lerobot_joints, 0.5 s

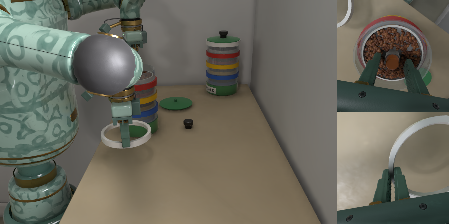R joints 92 32 -109 131 -135 93 -113, 311 -108 918, 1 -1 -100, -11 99 -1, 8. L joints 101 46 -90 137 129 -109 141, 320 159 1043, 0 0 -100, -25 97 0, 42. Torso joints 352. Base. Camera 432 -853 1324, -1 92 -40, 100 -1 -4
{"right_j1.pos": 91.5, "right_j2.pos": 32.4, "right_j3.pos": -108.5, "right_j4.pos": 131.0, "right_j5.pos": -135.2, "right_j6.pos": 92.5, "right_j7.pos": -112.6, "right_grip.pos": 7, "left_j1.pos": 100.8, "left_j2.pos": 46.2, "left_j3.pos": -90.4, "left_j4.pos": 137.3, "left_j5.pos": 129.3, "left_j6.pos": -109.1, "left_j7.pos": 140.9, "left_grip.pos": 38, "t1.pos": 352.2, "forward.pos": 0.0, "left.pos": 0.0, "turn_left.pos": 0.0}

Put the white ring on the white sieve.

{"right_j1.pos": 105.7, "right_j2.pos": 32.3, "right_j3.pos": -94.3, "right_j4.pos": 133.8, "right_j5.pos": -116.3, "right_j6.pos": 103.0, "right_j7.pos": -115.3, "right_grip.pos": 5, "left_j1.pos": 102.5, "left_j2.pos": 46.3, "left_j3.pos": -90.0, "left_j4.pos": 137.3, "left_j5.pos": 131.3, "left_j6.pos": -109.4, "left_j7.pos": 140.9, "left_grip.pos": 38, "t1.pos": 351.9, "forward.pos": -0.1, "left.pos": 0.0, "turn_left.pos": 0.0}
